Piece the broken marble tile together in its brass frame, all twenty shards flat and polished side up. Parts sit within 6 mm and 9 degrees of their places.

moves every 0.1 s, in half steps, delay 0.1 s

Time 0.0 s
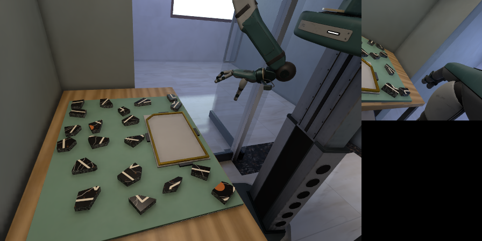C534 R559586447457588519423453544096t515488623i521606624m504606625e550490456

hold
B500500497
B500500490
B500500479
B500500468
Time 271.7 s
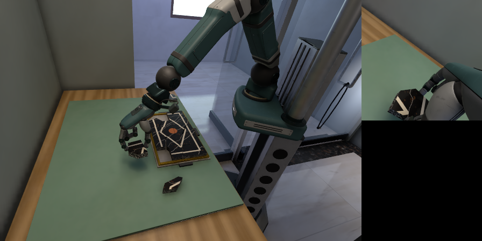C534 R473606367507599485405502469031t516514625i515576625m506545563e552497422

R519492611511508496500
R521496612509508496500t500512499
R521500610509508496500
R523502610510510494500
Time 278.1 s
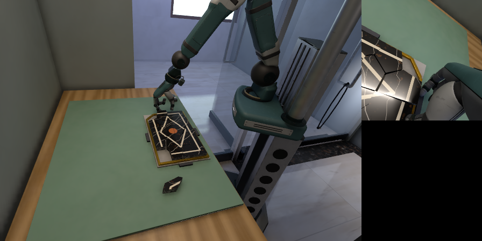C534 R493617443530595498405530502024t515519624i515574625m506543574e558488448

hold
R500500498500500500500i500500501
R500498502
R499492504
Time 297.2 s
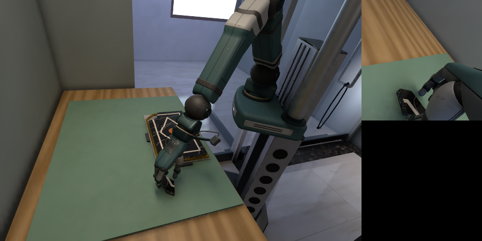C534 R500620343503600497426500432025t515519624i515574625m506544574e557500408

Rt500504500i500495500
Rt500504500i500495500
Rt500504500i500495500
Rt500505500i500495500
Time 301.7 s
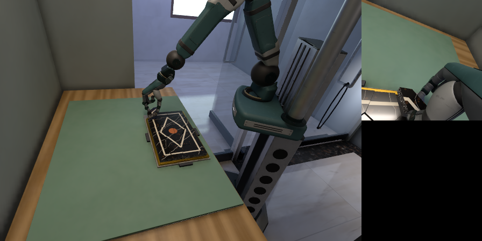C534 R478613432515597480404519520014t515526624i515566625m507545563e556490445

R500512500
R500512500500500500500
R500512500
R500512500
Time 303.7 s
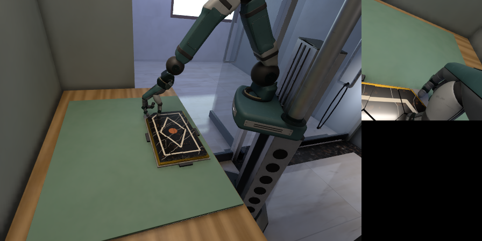C534 R479618432515597480404519520021t515521625i515572626m507543573e552492445

R513452513500504500500
R531436532500508500500
R548434550500512500500
R558436559500514500500
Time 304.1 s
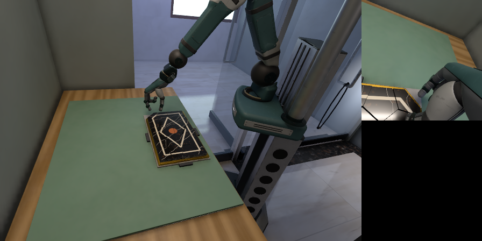C534 R482610435514597480404518522021t515521625i515572626m507543574e560487447

R560442559500514500500
R551460551500514498500
R540478540500510498500
R521492524500506498500
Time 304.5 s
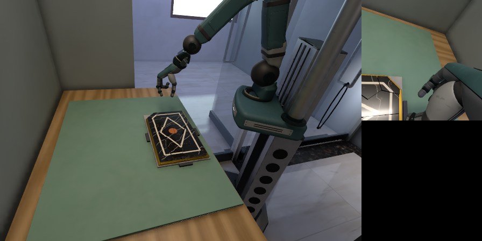C534 R495597448511597478407518533021t515521625i515572626m507543574e581480450

hold
R501500504
hold
hold
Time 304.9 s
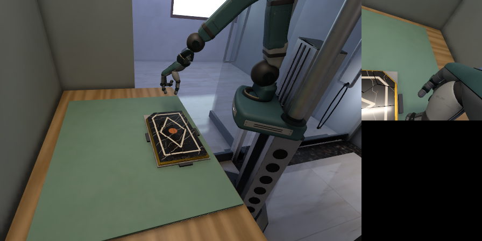C534 R496597450511597478408519535021t515521625i515572626m507543574e582480450

hold
hold
hold
hold
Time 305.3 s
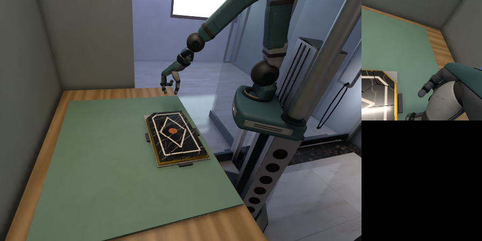C534 R496597450511597478408519535021t515521625i515572626m507543574e582480450

hold
hold
hold
hold
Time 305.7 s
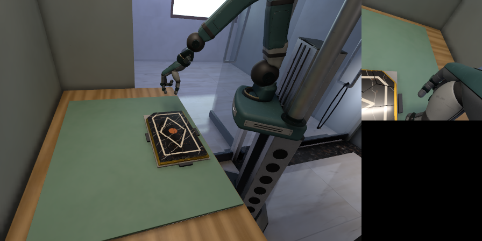C534 R496597450511597478408519535021t515521625i515572626m507543574e582480450

done
